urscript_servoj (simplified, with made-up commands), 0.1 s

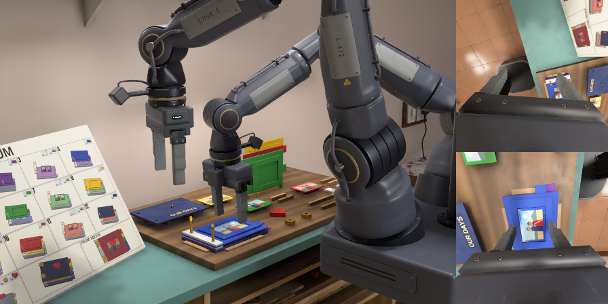R joints -41 72 15 67 -34 66 -21, 405 200 67, 0 -9 -100, -100 -1 0, 63. L joints -5 0 -36 107 -19 64 -133, 320 431 229, 0 0 -100, 94 -34 0, 96. Torso joints 580. Base. Camera -524 1078 519, 71 -67 -24, -69 -73 -2
right: servoj([-0.7201, 1.2632, 0.2640, 1.1714, -0.5968, 1.1499, -0.3709])
right: rq_move(109)
left: servoj([-0.0894, -0.0014, -0.6196, 1.8595, -0.3341, 1.1212, -2.3237])
left: rq_move(33)
set_torso([0.580])
set_base([0.000, 0.000, 0.0000])

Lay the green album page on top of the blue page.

right: servoj([-0.6985, 1.1573, 0.2823, 1.2101, -0.5723, 1.2116, -0.4039])
right: rq_move(202)
left: servoj([-0.0899, -0.0021, -0.6191, 1.8600, -0.3348, 1.1213, -2.3226])
set_base([0.000, 0.000, -0.0001])
